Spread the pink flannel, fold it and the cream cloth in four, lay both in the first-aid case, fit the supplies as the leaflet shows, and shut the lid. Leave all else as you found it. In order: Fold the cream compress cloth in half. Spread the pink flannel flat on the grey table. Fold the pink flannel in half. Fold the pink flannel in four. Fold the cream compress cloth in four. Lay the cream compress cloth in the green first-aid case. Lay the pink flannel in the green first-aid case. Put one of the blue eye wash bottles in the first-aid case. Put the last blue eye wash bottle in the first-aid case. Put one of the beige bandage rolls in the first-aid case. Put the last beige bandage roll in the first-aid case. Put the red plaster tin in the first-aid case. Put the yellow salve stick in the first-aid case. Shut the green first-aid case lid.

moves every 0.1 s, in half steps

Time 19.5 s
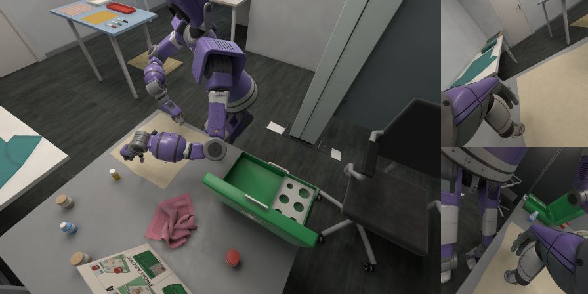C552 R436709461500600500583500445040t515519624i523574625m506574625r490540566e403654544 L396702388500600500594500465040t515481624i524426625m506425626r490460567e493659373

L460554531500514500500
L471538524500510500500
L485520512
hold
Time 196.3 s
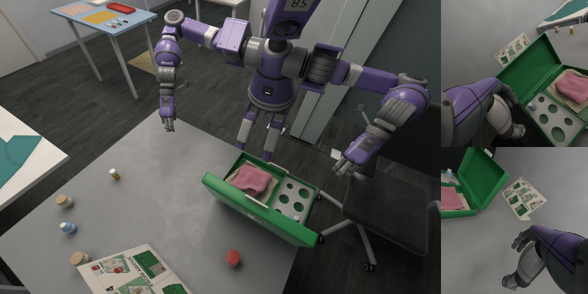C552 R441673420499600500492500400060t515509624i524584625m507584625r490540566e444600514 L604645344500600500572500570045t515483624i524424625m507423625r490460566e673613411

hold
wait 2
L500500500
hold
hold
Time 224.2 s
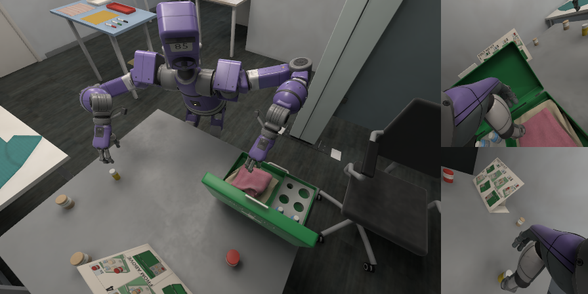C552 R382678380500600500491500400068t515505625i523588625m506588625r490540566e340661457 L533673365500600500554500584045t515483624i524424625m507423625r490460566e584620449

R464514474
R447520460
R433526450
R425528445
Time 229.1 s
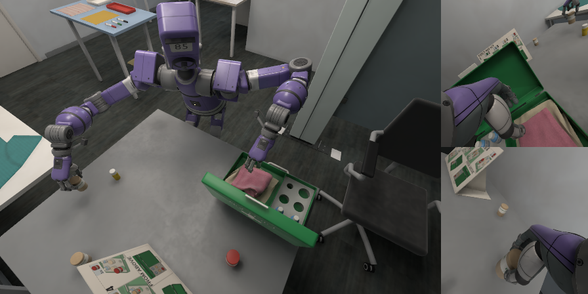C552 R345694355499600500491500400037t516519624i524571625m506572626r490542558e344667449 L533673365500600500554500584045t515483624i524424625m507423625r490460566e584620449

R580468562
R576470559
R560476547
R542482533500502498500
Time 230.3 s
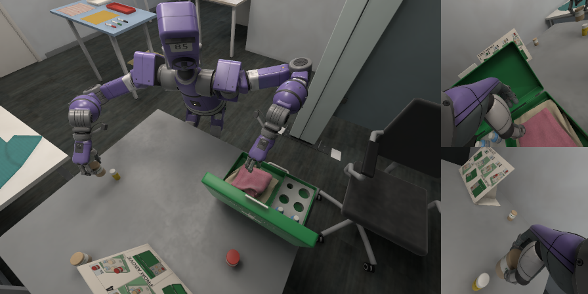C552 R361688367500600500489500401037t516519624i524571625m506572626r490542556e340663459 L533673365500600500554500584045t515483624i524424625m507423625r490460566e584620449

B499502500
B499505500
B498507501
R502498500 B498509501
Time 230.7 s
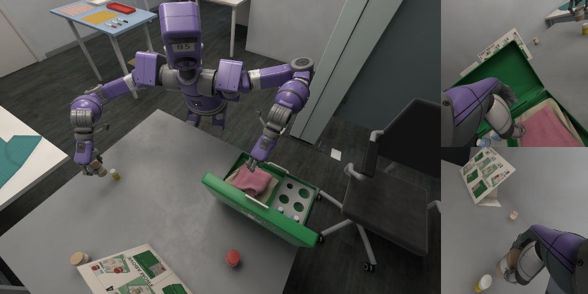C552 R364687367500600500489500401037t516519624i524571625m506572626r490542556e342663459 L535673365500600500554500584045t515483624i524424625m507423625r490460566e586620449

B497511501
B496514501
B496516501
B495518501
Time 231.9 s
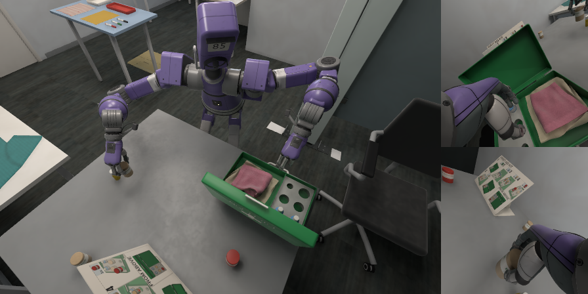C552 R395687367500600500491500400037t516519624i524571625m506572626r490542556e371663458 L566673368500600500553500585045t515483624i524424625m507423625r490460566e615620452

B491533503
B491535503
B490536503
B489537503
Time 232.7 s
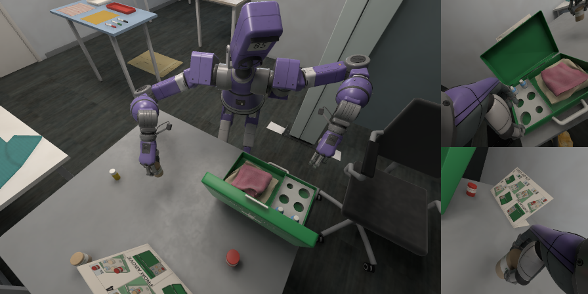C552 R430687367500600500493500400037t516519624i524571625m506572626r490542556e404663458 L601673371500600500551500586045t515483624i524424625m507423625r490460566e648620456

B489540503
B489541503
Rt502519496m499489496r500501499 B489541503
B489540503
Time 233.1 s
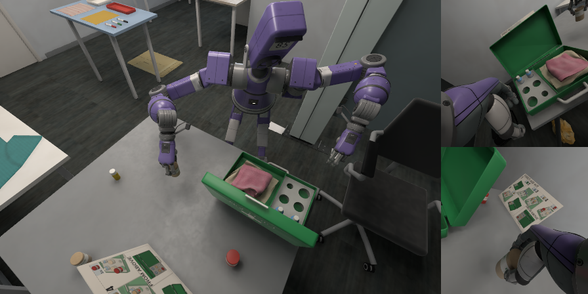C552 R447687368500600500493500400037t516519624i524571625m506572626r490543556e422663459 L618673373500600500551500586045t515483624i524424625m507423625r490460566e666620459

B489540504
B489541504
B489540503
B489539503
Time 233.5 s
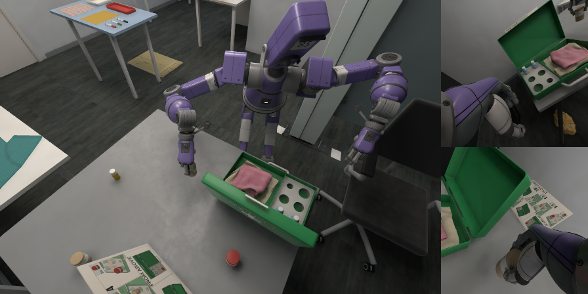C552 R469687368500600500495500400036t516519624i524571625m506571625r490543555e440663459 L640673376500600500550500587045t515483624i524424625m507423625r490460566e684620462

B489539503
B489539503
B490538503
B490537503
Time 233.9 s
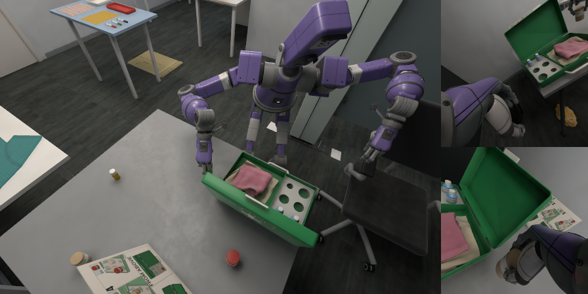C552 R487687369500600500495500400036t516519624i524571625m506571625r490543555e458663460 L658673378500600500549500587045t515483624i524424625m507423625r490460566e702620464

B490535503
B490535503
B491533503
B492531502
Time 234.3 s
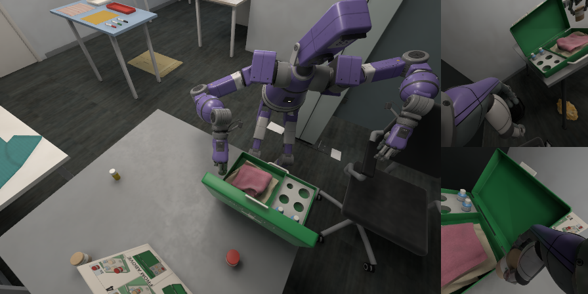C552 R501687370500600500496500400036t516519624i524571625m506571625r490543555e473663460 L672673380500600500548500588045t515483624i524424625m507423625r490460566e717620467

B492530502
Rt500519496m500490497 B492528502
B493526502
B493525502
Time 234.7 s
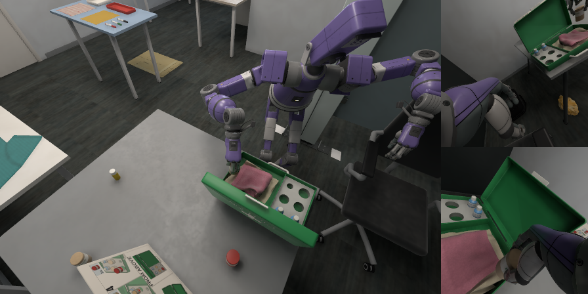C552 R514687371500600500497500400036t516519624i524571625m506571625r490543555e486663461 L686673382500600500548500588045t515483624i524424625m507423625r490460566e730620469

B494524502
B494521502
B495519502
B495517501
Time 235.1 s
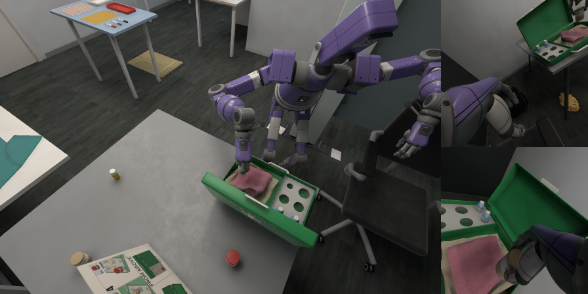C552 R525687372500600500497500400036t516519624i524571625m506571625r490543555e496663461 L696673384500600500547500588045t515483624i524424625m507423625r490460566e740620471

B496515501
B497513501
B497510501
B498508501
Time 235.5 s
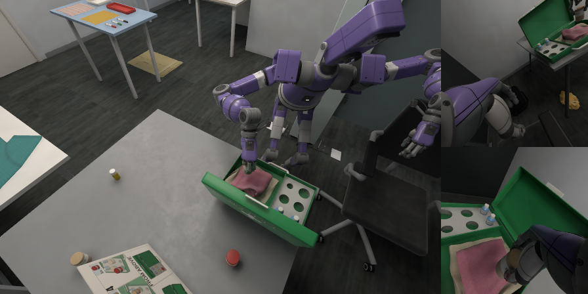C552 R531687372500600500498500400036t516519624i524571625m506571625r490543555e502663462 L702673385500600500547500588045t515483624i524424625m507423625r490460566e746620472

B498506500
B499504500
hold
hold
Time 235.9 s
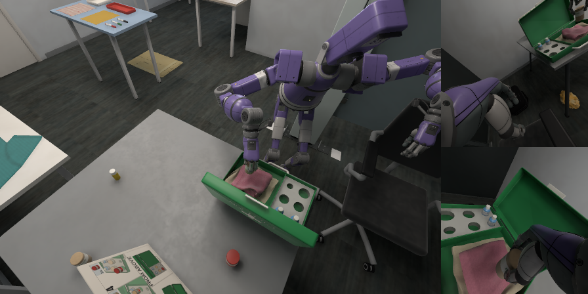C552 R533687372500600500498500400036t516519624i524571625m506571625r490543555e504663462 L704673385500600500547500588045t515483624i524424625m507423625r490460566e748620473

hold
hold
hold
R519502488
R541504473
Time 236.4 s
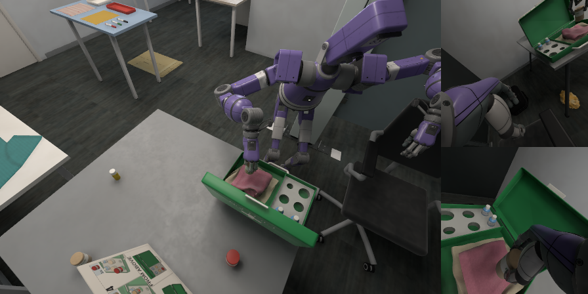C552 R534687371500600500498500400036t516519624i524571625m506571625r490543555e505664460 L704673385500600500547500588045t515483624i524424625m507423625r490460566e748620473

R563506458
R578506450
R584506445500502500500t499519496
R586508443
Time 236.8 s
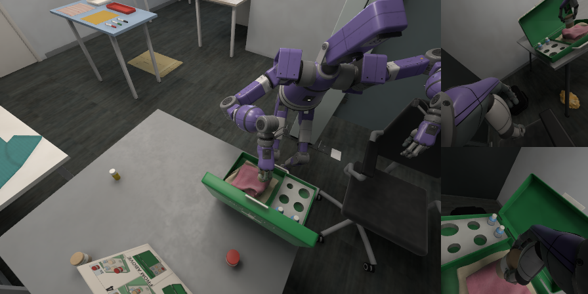C552 R550689361500600500497500400036t515519624i524571625m506571625r490543555e514671444 L704673385500600500547500588045t515483624i524424625m507423625r490460566e748620473

R587508443
R586508445
R586506445
R586508443
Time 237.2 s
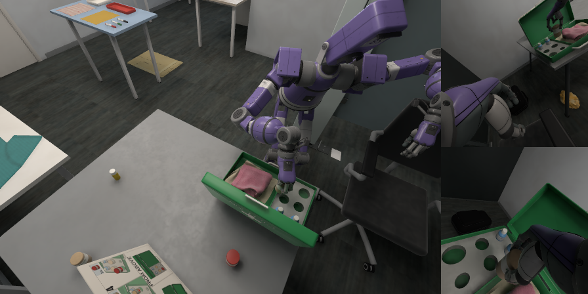C552 R566690350500600500497500400036t514519624i524570625m506572625r490543555e528674428 L704673385500600500547500588045t515483624i524424625m507423625r490460566e748620473

R584508445t502519497
R578506448498502500500
R563504458
R543504472e535488473
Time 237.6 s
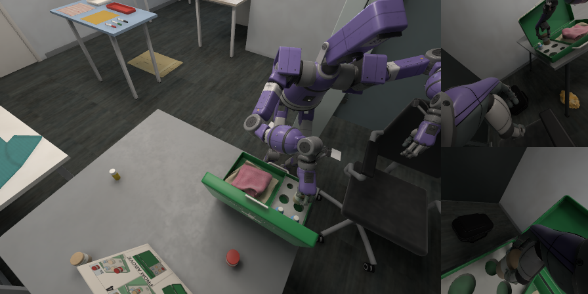C552 R585692337500600500496500400037t514519625i524570625m506571625r490543555e543673417 L704673385500600500547500588045t515483624i524424625m507423625r490460566e748620473

R522502485500500500500
hold
hold
hold
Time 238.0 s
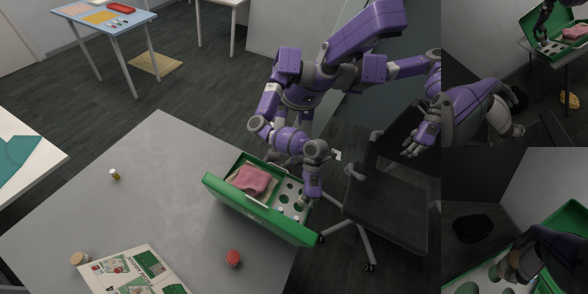C552 R588692336500600500496500400037t514519625i524570625m506571625r490543555e545672415 L704673385500600500547500588045t515483624i524424625m507423625r490460566e748620473

hold
hold
Rt502520496
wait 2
R502518500
R504536498
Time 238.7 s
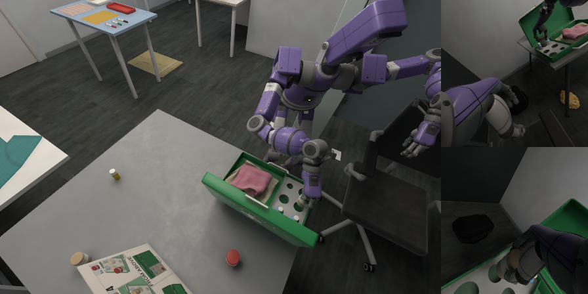C552 R588694335500600500496500400037t515519625i524570625m506571625r490543555e545672415 L704673385500600500547500588045t515483624i524424625m507423625r490460566e748620473

R506544497
R504542499
R502538500
R500534500
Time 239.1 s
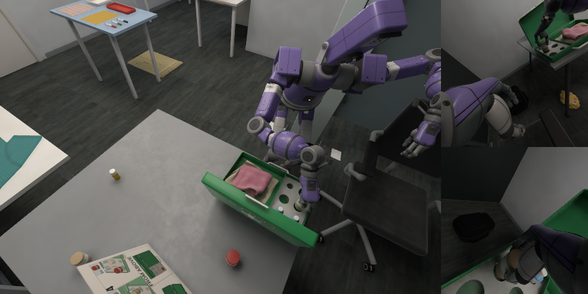C552 R588702335500600500496500400037t515519625i524570625m506571625r490543555e545676417 L704673385500600500547500588045t515483624i524424625m507423625r490460566e748620473

R500532500
R500530500
R498528500
R500522500
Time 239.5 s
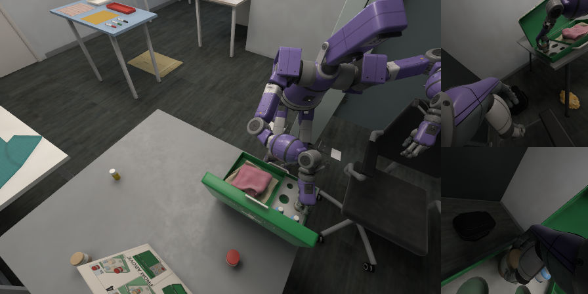C552 R588709335500600500496500400037t515519625i524570625m506571625r490543555e546679419 L704673385500600500547500588045t515483624i524424625m507423625r490460566e748620473

R500514502
Rt503520495i499490497
hold
hold
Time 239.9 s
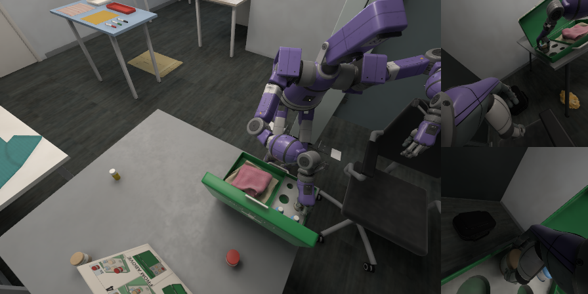C552 R588711335500600500496500400036t515519625i524570625m506571625r490543555e546680419 L704673385500600500547500588045t515483624i524424625m507423625r490460566e748620473

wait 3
Rt501510499i499495499m500495499
Rt499500500i500499500m500499500
Rt500499500i500501500m500501500
Rt500499500i500502500m500502500
Rt500499500i500502500m500502500
Rt500498500i500503500m500503500
Rt500494500i500507500m500508500r500498504
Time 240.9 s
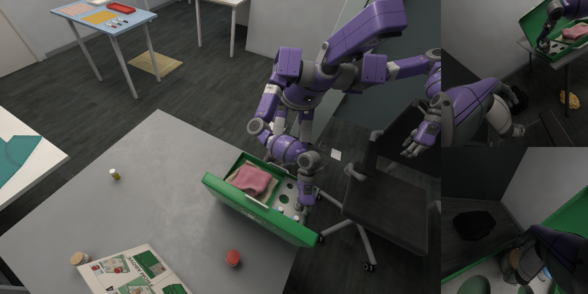C552 R588711335500600500496500400041t515517625i524573625m506574625r490543555e546680419 L704673385500600500547500588045t515483624i524424625m507423625r490460566e748620473

Rt500496500i500507500m500507500r500497506
Rr500498508
Ri500503500m501501500
Rr500500504
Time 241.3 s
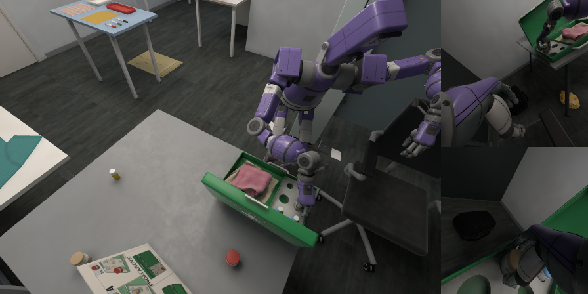C552 R588711335500600500496500400053t515512625i524580625m506581626r490541563e546680419 L704673385500600500547500588045t515483624i524424625m507423625r490460566e748620473

Rr500500503
hold
hold
R500490500
R500474498
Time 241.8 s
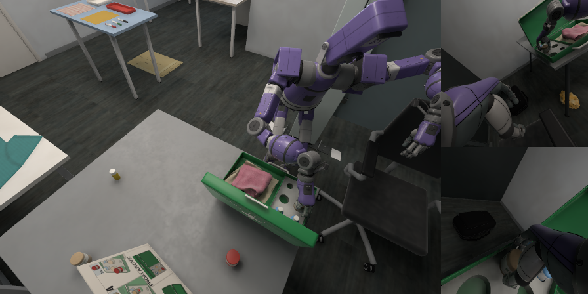C552 R588711335500600500496500400053t515512625i524581625m507581626r490541566e546680419 L704673385500600500547500588045t515483624i524424625m507423625r490460566e748620473

R500456498
R500444500
R500444500
R500454500
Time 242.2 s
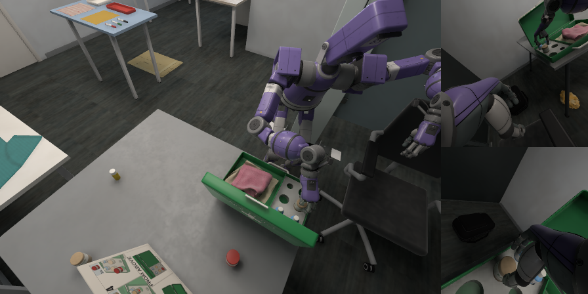C552 R588699335500600500496500400053t515512625i524581625m507581626r490541566e546676416 L704673385500600500547500588045t515483624i524424625m507423625r490460566e748620473

R500468500e495480491
hold
hold
hold
